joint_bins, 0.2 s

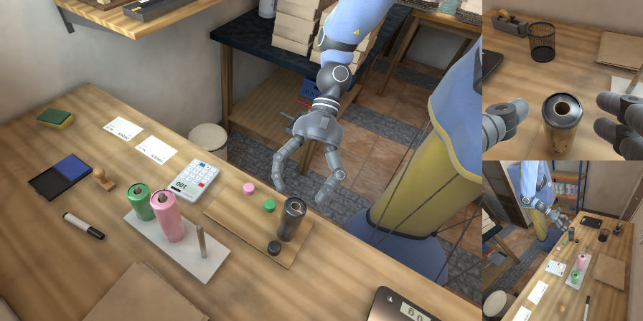R joints 154 28 101 141 72 -9 -165, 448 -653 1081, 81 -5 -59, -7 -100 -1, 68, tips 0 -46 177, 15 44 178, -15 45 178. Torso joints 658. Base. Camera 817 -704 1572, -63 -16 -76, -28 96 4

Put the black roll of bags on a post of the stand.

122 135 137 126 127 119 125 115 128 128 128 128 128 128 128 128 128 128 128 128 128
